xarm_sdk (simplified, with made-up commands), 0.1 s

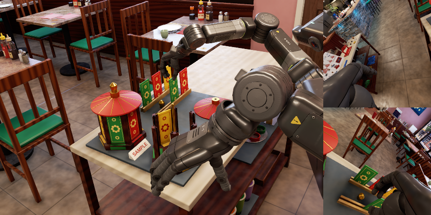R 578 -385 198, 7 -4 -100, 85 -51 9, 23, tips 15 28 125, 24 66 126, 6 66 126, -10 40 66, -21 39 60. L 410 379 345, 0 0 -100, -100 0 0, 96, tips 15 12 123, 21 -106 124, 4 -106 125, -13 -107 122, -28 -104 102. Base. Camera 360 788 748, 19 -84 -51, -98 -18 -8
right.set_servo_cartesian([578.0, -385.2, 197.8, 175.0, 0.0, 58.9])
right.set_gripper_position(202)
right.move_thumb(14.6, 27.8, 124.8)
right.move_index(23.5, 65.7, 125.6)
right.move_middle(5.8, 65.5, 125.6)
right.move_ring(-9.6, 40.2, 66.0)
right.move_little(-21.1, 38.7, 59.8)
left.set_servo_cartesian([409.8, 379.2, 345.0, -179.8, -0.1, -90.0])
left.set_gripper_position(850)
left.move_thumb(15.0, 12.0, 123.1)
left.move_index(21.1, -105.6, 124.2)
left.move_middle(4.0, -106.2, 125.3)
left.move_ring(-12.6, -106.9, 121.5)
left.move_little(-28.2, -104.4, 102.2)
base.move(0.0, 0.0, 0.0)

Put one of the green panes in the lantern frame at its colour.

right.set_servo_cartesian([581.4, -441.2, 188.0, 175.3, 0.0, 63.2])
right.set_gripper_position(203)
right.move_thumb(14.6, 27.3, 124.4)
right.move_index(23.3, 65.9, 125.7)
right.move_middle(5.8, 66.2, 125.1)
right.move_ring(-9.6, 40.1, 65.9)
right.move_little(-20.9, 38.6, 59.8)
left.set_servo_cartesian([409.9, 379.2, 344.9, -179.9, -0.1, -89.9])
base.move(-0.1, -0.1, 0.0)
